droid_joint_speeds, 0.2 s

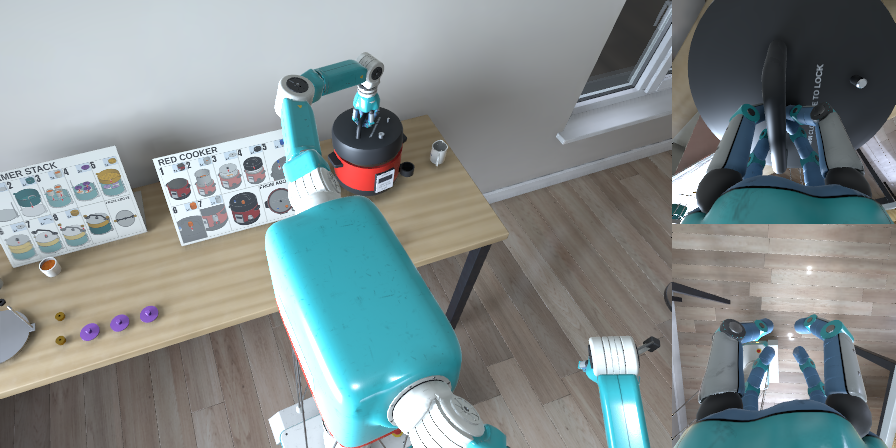R joints 49 66 -35 126 -116 95 17, 450 -293 330, 43 -1 -90, -65 -69 -31, 36, tips 0 -25 123, 24 0 123, 0 25 123, -25 0 123. L joints 29 92 -41 69 -81 79 -15, 365 690 245, 0 0 -100, 100 0 0, 5, tips 0 9 120, 8 0 120, 0 -10 120, -7 0 121. Torso joints 575. Base. Camera -209 -404 1356, 23 55 -80, 92 -40 -1

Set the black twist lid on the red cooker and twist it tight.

[0.01, -0.01, -0.01, -0.01, 0.00, 0.00, 0.00, 0.71, 0.000, 0.000, 0.000, 0.000, 0.000, 0.000, 0.000, 0.000, 0.000, 0.000, 0.000, 0.000, 0.01, -0.06, -0.02, -0.03, -0.03, -0.02, 0.00, 0.79, 0.000, 0.063, 0.010, 0.058, 0.000, 0.013, 0.000, -0.063, 0.014, -0.076, 0.000, 0.013, 0.000, 0.000, 0.000, 0.00]
